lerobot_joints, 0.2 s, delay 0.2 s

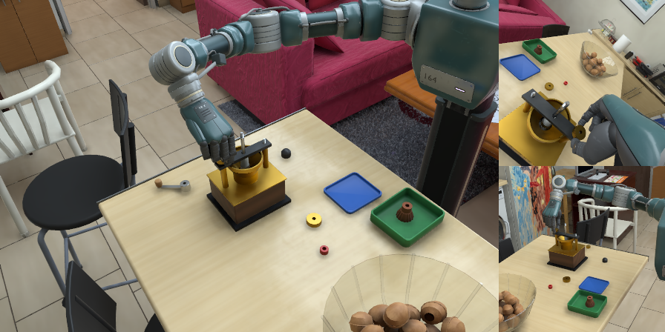R joints 87 40 -71 60 115 -90 -68, 623 -189 169, -1 0 -100, 0 100 0, 11, tips 16 28 124, 16 65 125, 6 43 74, -10 40 66, -21 39 59. Torso joints 676. Camera 1013 424 796, -45 -59 -67, -76 65 -7
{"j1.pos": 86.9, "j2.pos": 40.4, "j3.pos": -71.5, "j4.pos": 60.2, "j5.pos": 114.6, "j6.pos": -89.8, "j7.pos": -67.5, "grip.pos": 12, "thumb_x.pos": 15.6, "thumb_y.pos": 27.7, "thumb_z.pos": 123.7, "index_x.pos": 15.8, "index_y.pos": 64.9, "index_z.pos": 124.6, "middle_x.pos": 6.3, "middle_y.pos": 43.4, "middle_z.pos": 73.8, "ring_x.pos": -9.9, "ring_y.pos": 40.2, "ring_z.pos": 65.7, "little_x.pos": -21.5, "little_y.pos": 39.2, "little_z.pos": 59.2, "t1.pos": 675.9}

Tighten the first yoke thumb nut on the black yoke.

{"j1.pos": 85.7, "j2.pos": 46.8, "j3.pos": -71.6, "j4.pos": 72.2, "j5.pos": 108.8, "j6.pos": -77.8, "j7.pos": -45.7, "grip.pos": 0, "thumb_x.pos": 16.6, "thumb_y.pos": 43.7, "thumb_z.pos": 119.7, "index_x.pos": 17.9, "index_y.pos": 49.9, "index_z.pos": 120.6, "middle_x.pos": 6.4, "middle_y.pos": 43.4, "middle_z.pos": 68.5, "ring_x.pos": -9.9, "ring_y.pos": 40.0, "ring_z.pos": 60.5, "little_x.pos": -19.9, "little_y.pos": 39.1, "little_z.pos": 55.1, "t1.pos": 676.6}
